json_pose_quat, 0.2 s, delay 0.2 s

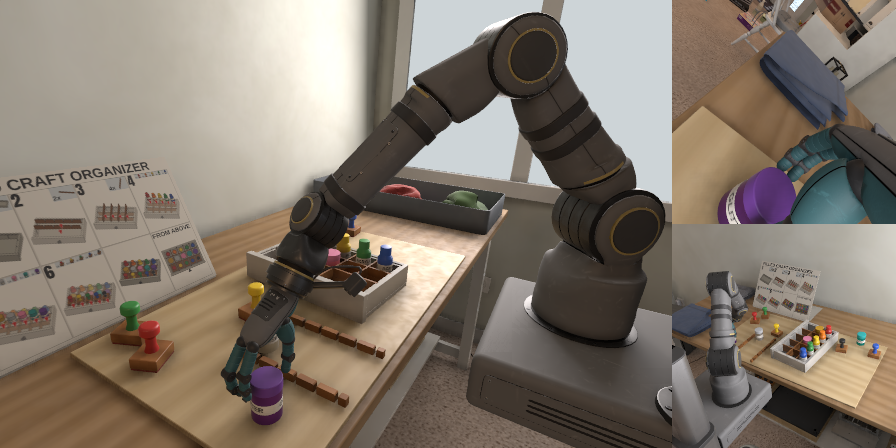R 400 327 67, 0 0 -100, 18 98 0, 54, tips 13 6 104, 18 72 105, 3 73 105. Base. Camera 121 638 421, 48 -82 -32, -86 -52 4
{"arm": {"position": [0.400, 0.327, 0.067], "rotation": [0.000, -0.092, -0.996, 0.001], "gripper": 0.054, "thumb": [0.013, 0.006, 0.104], "index": [0.018, 0.072, 0.105], "middle": [0.003, 0.073, 0.105]}, "base": [0.000, 0.000, 0.000]}

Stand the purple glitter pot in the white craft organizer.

{"arm": {"position": [0.400, 0.327, 0.066], "gripper": 0.046, "thumb": [0.013, 0.013, 0.104], "index": [0.018, 0.068, 0.105], "middle": [0.003, 0.067, 0.105]}}
